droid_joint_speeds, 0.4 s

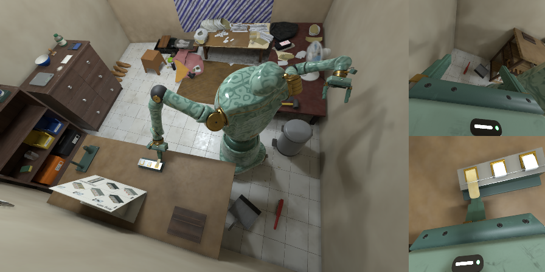R joints 57 144 -130 113 56 25 -152, 22 -639 32, 45 -36 -82, -62 -78 0, 0. L joints -40 33 90 125 -83 106 -75, 249 449 221, 69 -58 -44, -59 -80 13, 110. Torso joints 230. Base. Camera 618 -395 1141, -48 7 -87, 40 91 -14

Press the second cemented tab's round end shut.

[-0.21, 0.01, 0.15, 0.02, -0.05, 0.08, 0.16, 1.00, 0.00, 0.00, 0.00, 0.00, 0.00, 0.00, 0.00, 0.00, 0.000, 0.000, 0.000, 0.000]
